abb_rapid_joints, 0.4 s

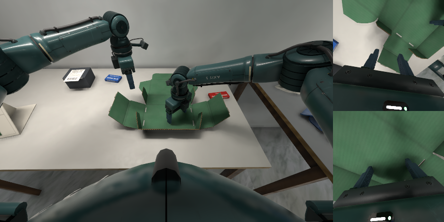R joints 93 16 -114 84 -84 67 -155, 483 -51 15, 1 0 -100, 67 -75 0, 90. L joints 92 27 -87 73 91 -94 -23, 556 153 151, 0 0 -100, -93 -36 0, 52. Torso joints 329. Base. Head 0 49. Camera 105 0 474, 66 0 -75, 0 -100 0
T_ROB_R: MoveAbsJ [93.4,16.3,-113.7,84.3,-84.3,67.5,-155.5], vmax, fine, tool0;
T_ROB_R: g_MoveTo 89.7;
T_ROB_L: MoveAbsJ [92.3,27.2,-87.5,72.7,91.2,-94.2,-23.5], vmax, fine, tool0;
T_ROB_L: g_MoveTo 52.4;
Set_torso [328.5];
Set_base [0.0,0.0,0.0];
Set_head [-0.1,48.8];

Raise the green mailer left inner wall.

T_ROB_R: MoveAbsJ [91.8,15.7,-114.6,83.3,-85.4,66.0,-155.4], vmax, fine, tool0;
T_ROB_R: g_MoveTo 89.9;
T_ROB_L: MoveAbsJ [88.4,18.0,-89.0,58.8,88.5,-89.7,-43.1], vmax, fine, tool0;
T_ROB_L: g_MoveTo 95.9;
Set_torso [331.9];
Set_base [0.0,-0.1,0.0];
